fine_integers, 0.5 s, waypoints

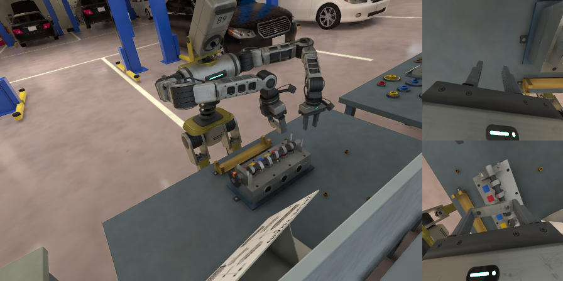R 434 62 241, 5 25 -97, 98 -21 0, 81. L 420 299 122, 0 0 -100, -24 -97 0, 43. Base. Camera 994 -536 758, -73 38 -57, 54 83 -14
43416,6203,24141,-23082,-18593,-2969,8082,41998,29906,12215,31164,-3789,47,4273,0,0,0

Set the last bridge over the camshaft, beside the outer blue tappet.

46023,14825,22174,-20858,-20745,-2722,7083,41997,29908,12213,31154,-3788,47,4273,1,-1,-3
